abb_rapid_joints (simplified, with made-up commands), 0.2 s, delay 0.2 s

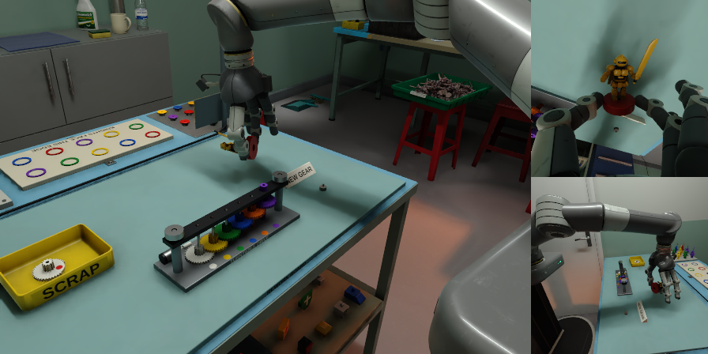R joints 32 71 67 65 -96 103 50, 733 -45 97, -10 -8 -99, 56 -83 1, 48, tips 0 -37 176, 30 96 176, 0 34 178, -30 95 176. Torso joints 734. Base. Camera 33 471 493, 68 -55 -49, -62 -79 3
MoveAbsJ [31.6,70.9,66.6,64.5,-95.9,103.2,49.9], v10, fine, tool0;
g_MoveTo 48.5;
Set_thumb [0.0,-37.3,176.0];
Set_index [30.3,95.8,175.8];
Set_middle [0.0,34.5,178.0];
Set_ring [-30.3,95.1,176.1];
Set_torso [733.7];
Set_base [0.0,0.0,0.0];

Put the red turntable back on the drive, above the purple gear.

MoveAbsJ [46.8,73.4,77.6,82.2,-95.0,82.8,63.9], v400, fine, tool0;
g_MoveTo 33.9;
Set_thumb [0.0,-29.1,173.9];
Set_index [30.3,94.3,175.9];
Set_middle [0.0,23.1,175.9];
Set_ring [-30.3,94.9,176.2];
